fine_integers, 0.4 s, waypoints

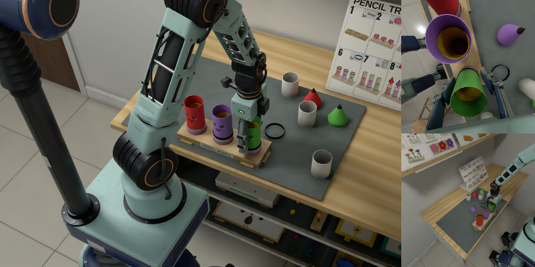R 382 -72 72, 0 0 -100, 100 0 0, 72. Base. Camera -486 -511 1189, 55 38 -74, 50 -86 -8
38249,-7231,7197,22227,22192,-63,7158,0,0,0

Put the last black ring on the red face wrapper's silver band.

38378,-7342,15730,22241,22193,-68,7159,-1,-3,0
